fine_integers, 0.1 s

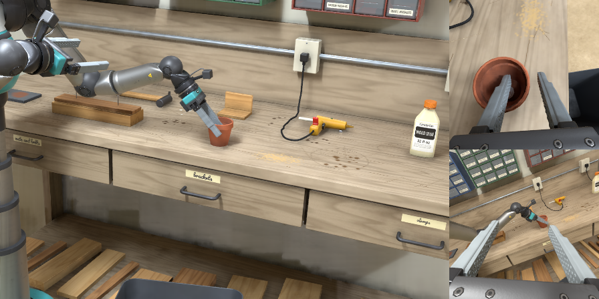R 384 -81 354, 12 98 -14, 90 -17 -40, 80. L 514 385 56, 64 11 -76, 18 -98 1, 42. Camera 1138 -1207 661, -33 87 -36, 93 37 5
38443,-8102,35364,-15710,-8877,-9321,8000,51419,38487,5619,-28796,-2609,-10735,4224

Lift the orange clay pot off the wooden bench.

38442,-8102,35365,-15708,-8877,-9321,8000,51407,38495,5601,-28804,-2604,-10731,224
